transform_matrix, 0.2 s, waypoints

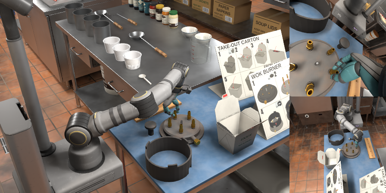R 530 39 952, 35 -12 -93, -88 31 -37, 12, tips 12 28 105, 21 52 106, 5 54 105. Base. Camera -234 -1020 1906, 42 72 -55, 85 -53 -5
matrix: -0.327 -0.876 0.354 0.530 -0.945 0.305 -0.118 0.039 -0.005 -0.373 -0.928 0.952; gripper: 0.012; thumb: 0.012 0.028 0.105; index: 0.021 0.052 0.106; middle: 0.005 0.054 0.105
base: 0.000 0.000 0.000

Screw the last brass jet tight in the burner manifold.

matrix: -0.327 -0.876 0.354 0.530 -0.945 0.305 -0.118 0.039 -0.005 -0.374 -0.928 0.952; gripper: 0.000; thumb: 0.013 0.037 0.101; index: 0.020 0.048 0.104; middle: 0.005 0.048 0.103
